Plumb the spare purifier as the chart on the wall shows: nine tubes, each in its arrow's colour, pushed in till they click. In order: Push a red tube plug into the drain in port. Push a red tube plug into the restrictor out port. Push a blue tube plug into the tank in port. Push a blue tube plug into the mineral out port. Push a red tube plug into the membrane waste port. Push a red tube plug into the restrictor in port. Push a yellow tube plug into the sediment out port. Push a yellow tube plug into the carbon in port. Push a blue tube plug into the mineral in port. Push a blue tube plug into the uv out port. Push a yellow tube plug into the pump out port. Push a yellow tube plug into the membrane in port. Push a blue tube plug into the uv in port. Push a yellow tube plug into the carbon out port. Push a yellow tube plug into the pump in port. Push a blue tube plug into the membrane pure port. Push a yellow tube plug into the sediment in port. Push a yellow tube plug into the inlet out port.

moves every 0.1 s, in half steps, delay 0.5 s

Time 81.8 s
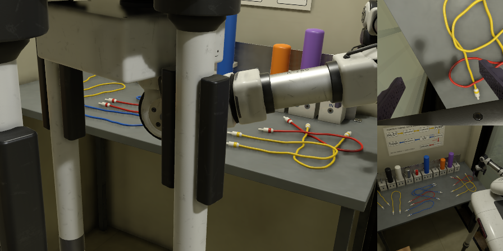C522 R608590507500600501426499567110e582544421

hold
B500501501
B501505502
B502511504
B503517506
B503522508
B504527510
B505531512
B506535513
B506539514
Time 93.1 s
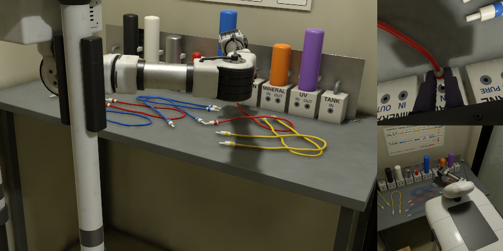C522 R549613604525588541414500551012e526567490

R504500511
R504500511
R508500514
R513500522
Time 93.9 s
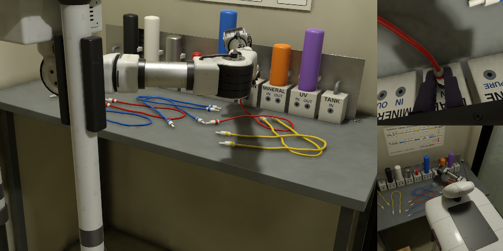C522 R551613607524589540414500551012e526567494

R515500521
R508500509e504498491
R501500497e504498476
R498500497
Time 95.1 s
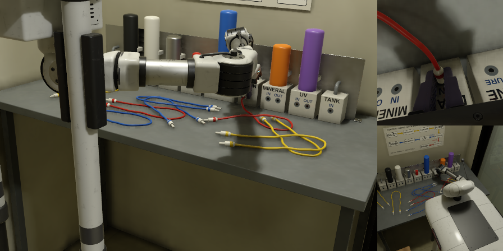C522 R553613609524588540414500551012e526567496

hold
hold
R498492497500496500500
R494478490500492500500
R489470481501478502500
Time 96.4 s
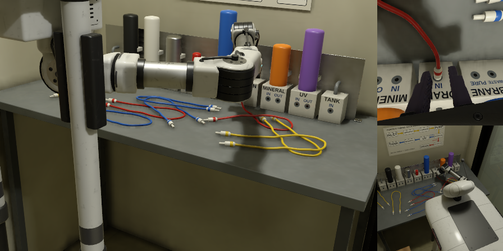C522 R548607601508588547401500515025e525568486

R476500463501428502500
R476500463500428500500
R476500463500428500500e502498522
R476502463501428502500e503494528
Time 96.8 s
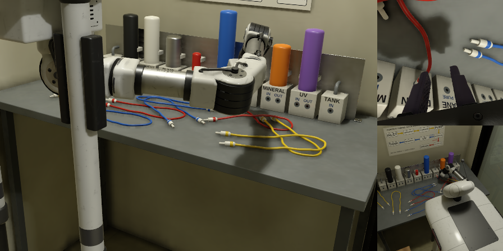C522 R542607593483588545407500464030e525573483

R476500463501428502500e503490528
R476500463498428501500e502488531
R476500463498428501500e503464524
R477500465500430500500e503446517
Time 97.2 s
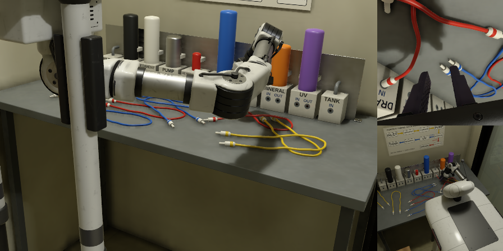C522 R538607587464587533432500427030e525575485

R479502466500438500500
R482506474499450503500
R486510485499468503500
R493512492500484500500
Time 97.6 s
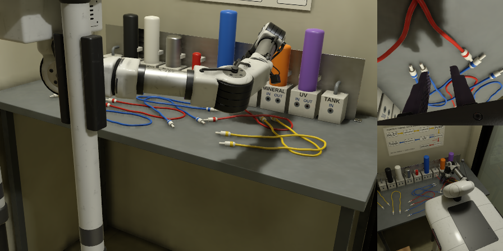C522 R532607578451587508484500401030e525571492

hold
R499502498
hold
hold
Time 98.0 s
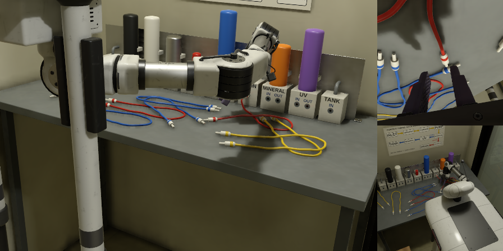C522 R528608573451586490520500402030e526568495

R487518494501508497496e501486478
R474538488500512493500e500486458
R471546487500512493500
R477544493501506495500
R485538498
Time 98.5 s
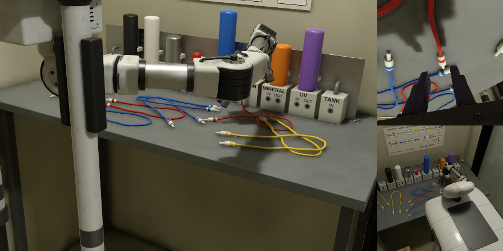C522 R528609572451587489522500403030e526568494

R492528498
hold
R500504500
hold
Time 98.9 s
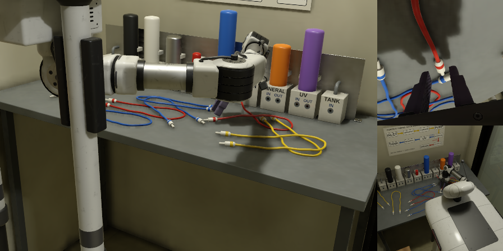C522 R523618570454589492515500401026e525569487

R500500500500500500474
hold
hold
hold
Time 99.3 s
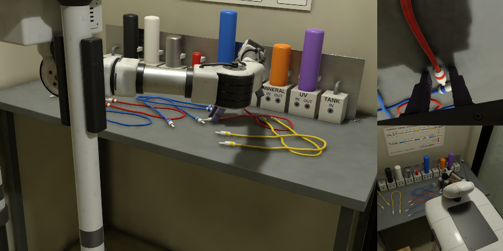C522 R522621570455589493515500401026e525571487

hold
hold
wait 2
R500484500
R499466503500502500500e501478502
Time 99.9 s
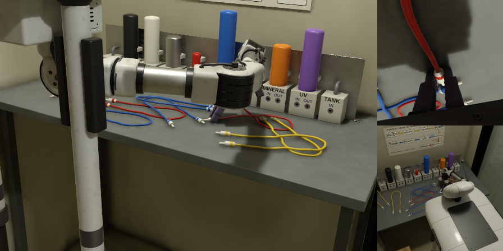C522 R522621570455589493515500401012e525571487

R498444508500508500500e503466501
R496432516500518500500
R491436531500536500500
R486456546501552502500e499476494
R483478557501564502500e498482489
R481492562501570502500e498488489
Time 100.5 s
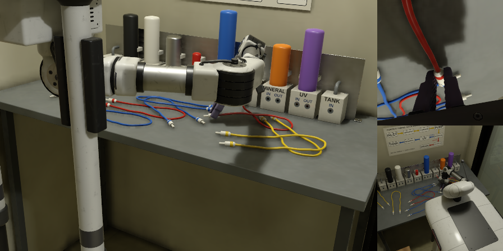C522 R522615570455589494513500401012e525567487

R479498566501572502500e498490489
R481500565501574502500e498488489
R481500565503574501500e499484494
R480500563503572501500e497470499
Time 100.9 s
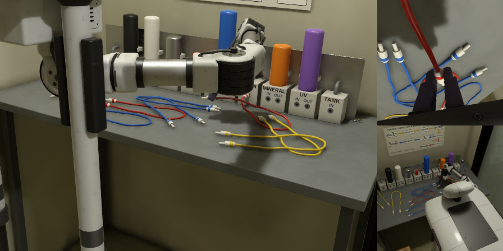C522 R519605579455589509479500402012e525562486

R480500563503572501500
R480500563501574502500
R481498565503574501500e491438536
R481500565502572499500e486426550
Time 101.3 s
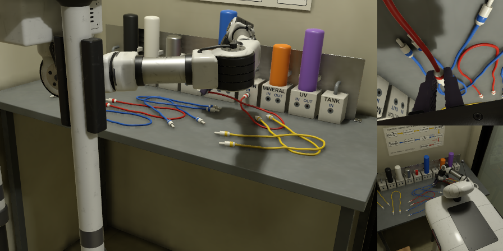C522 R515605593465588531433500426012e525559485

R480500563502572499500e482430564
R480500563503574501500e486460574
R482500564503574501500e486478585
R484506563503570501500e486502594
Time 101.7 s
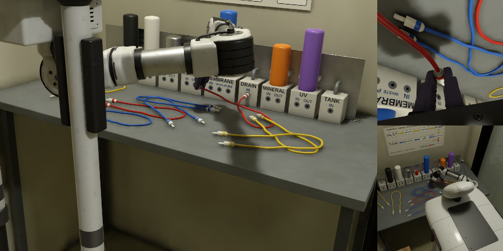C522 R511605606485588546405500470012e524549489

R489522556502558499500e488518589
R494538545500542500500e489524574
R501538529500524500500
R502530515500510500500
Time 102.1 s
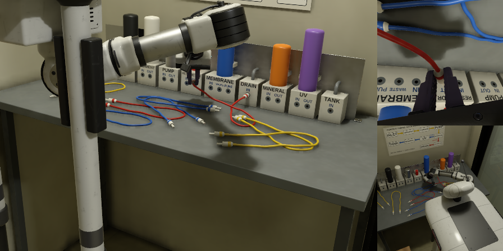C522 R507605618507587549401500514012e521540500

R500516504
hold
hold
hold
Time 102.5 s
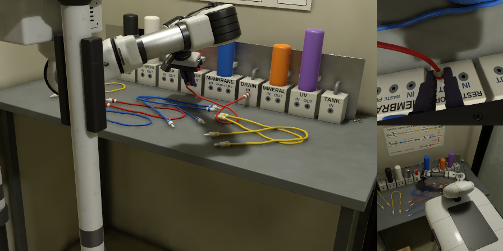C522 R505611629525587543413500550012e518543520

R502498503500502500500
R504498507
R505500509
R506500510
R506500515
R509500518
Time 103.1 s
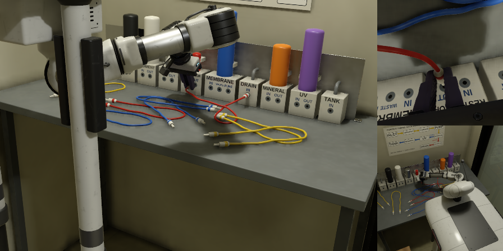C522 R506613630525587543414500551012e518545521

R514500524
R520502530
R520502530e494506517
R522502533e493500516
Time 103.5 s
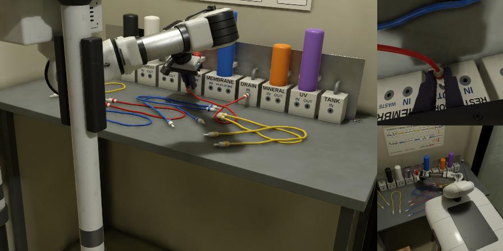C522 R507613632526587542414500551012e518545523

R521502532e496502512
R517502525
R510502513
R503500501
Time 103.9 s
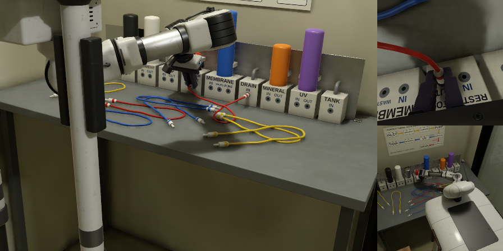C522 R508613634525588540414500551012e517547525

R502500499
hold
hold
R500500500502500499513
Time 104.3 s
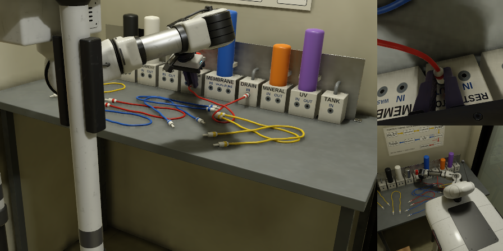C522 R508613635524589539414501551012e517546526

hold
hold
hold
hold
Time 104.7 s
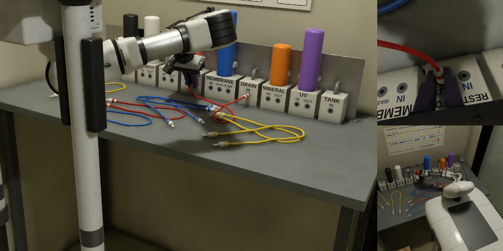C522 R508613635525587542414500551012e517546525

hold
R501498497
R499486491500506500500
R499474479500514500500
